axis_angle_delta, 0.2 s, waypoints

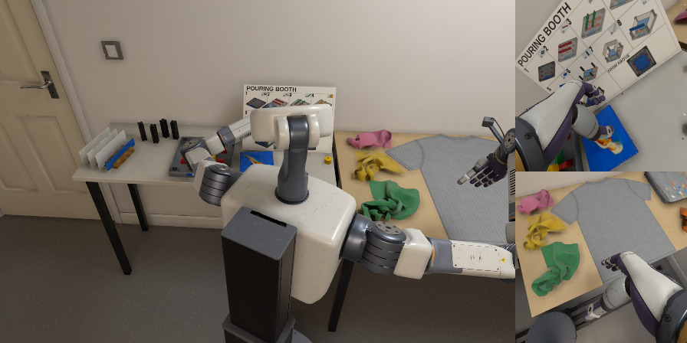R 540 -392 1075, -24 49 -84, 85 -31 -42, 96, tips 15 -12 123, 21 106 124, 4 106 125, -13 107 122, -28 104 102. L 638 328 919, 0 0 -100, -92 -38 0, 55, tips 15 -12 125, 24 -81 126, 6 -82 125, -10 -40 66, -22 -39 60. Base. Camera -534 -234 1846, 67 37 -65, 48 -88 -1

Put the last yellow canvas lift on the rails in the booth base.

right position: 0.0 0.0 0.0; thumb: 0.0 0.0 0.0; index: 0.0 0.0 0.0; middle: 0.0 0.0 0.0; ring: 0.0 0.0 0.0; little: 0.0 0.0 0.0
left position: 2.9 -4.7 0.0; rotation: -0.02 -0.06 -1.00 7.5; gripper: 5.5; thumb: 0.0 0.0 0.0; index: 0.0 0.0 0.0; middle: 0.0 0.0 0.0; ring: 0.0 0.0 -0.1; little: 0.0 0.0 0.0
base: 0.0 0.0 0.0
